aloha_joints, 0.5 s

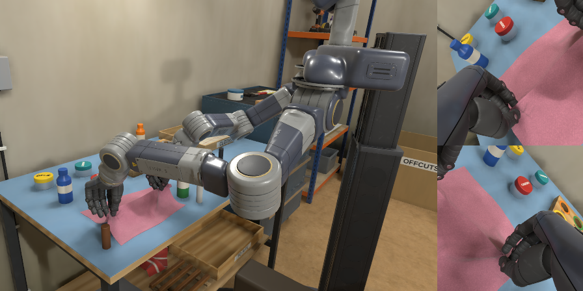R joints -27 60 -57 61 10 -93 78, 496 177 55, 0 0 -100, 99 -13 1, 0, tips 18 37 122, 21 56 124, 4 46 125, -12 47 121, -28 88 110. L joints 66 72 -88 75 91 -55 -34, 558 339 47, 0 0 -100, -81 59 0, 0, tips 17 -41 122, 20 -55 125, 4 -48 125, -13 -47 122, -28 -49 109. Torso joints 536. Base. Camera 138 969 501, 21 -92 -33, -97 -24 7
[1.151, 1.258, -1.531, 1.301, 1.597, -0.961, -0.594, 0.00, 0.017, -0.041, 0.122, 0.020, -0.055, 0.125, 0.004, -0.048, 0.125, -0.013, -0.047, 0.122, -0.028, -0.049, 0.109, -0.468, 1.048, -0.989, 1.062, 0.177, -1.629, 1.359, 0.00, 0.018, 0.037, 0.122, 0.021, 0.056, 0.124, 0.004, 0.046, 0.125, -0.012, 0.047, 0.121, -0.028, 0.088, 0.110, 0.536, 0.000, 0.000, 0.000]

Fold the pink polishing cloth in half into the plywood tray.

[1.159, 1.270, -1.521, 1.315, 1.601, -0.977, -0.585, 0.00, 0.017, -0.053, 0.117, 0.020, -0.045, 0.121, 0.004, -0.042, 0.122, -0.013, -0.047, 0.122, -0.027, -0.049, 0.109, -0.468, 1.048, -0.989, 1.062, 0.177, -1.628, 1.359, 0.00, 0.017, 0.044, 0.120, 0.021, 0.055, 0.122, 0.004, 0.042, 0.123, -0.012, 0.047, 0.121, -0.028, 0.089, 0.109, 0.536, 0.000, 0.000, 0.000]
